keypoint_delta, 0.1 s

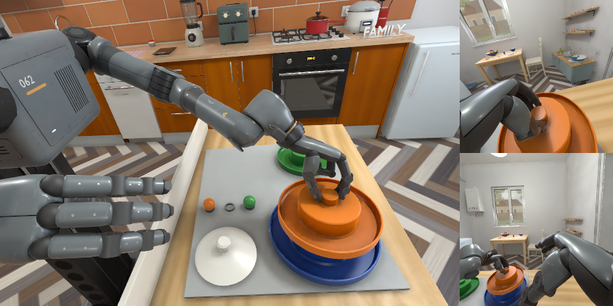R -135 184 177, 55 64 53, 83 -40 -38, 96, tips 17 -13 122, 29 106 123, 6 107 125, -18 107 121. L 174 383 352, 9 90 -44, -100 7 -4, 27, tips 16 -25 123, 26 -69 125, 6 -67 124, -13 -41 60. Camera 531, -6 59 81, 99 10 0

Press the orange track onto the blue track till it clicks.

R500500500 L499507503515498501485501499t506461483i498522492m500516493r500500500
